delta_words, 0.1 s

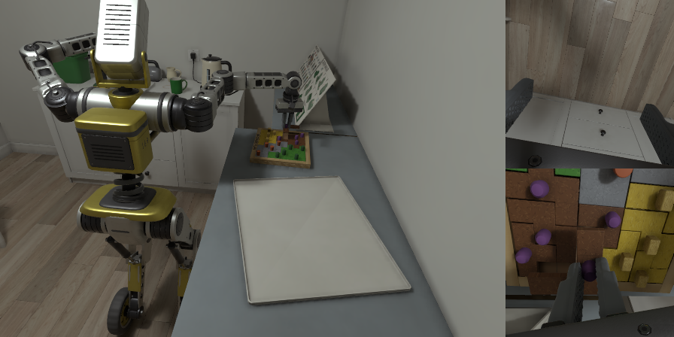R 177 560 1252, -3 100 9, -98 -1 -19, 14. L -593 450 1362, 0 100 0, -100 0 9, 110. Base. Camera 644, 2 54 84, 100 -4 0

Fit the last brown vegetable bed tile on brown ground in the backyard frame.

R right 3 down 10 away 12 cw 3 close 14 L right 0 B500500500
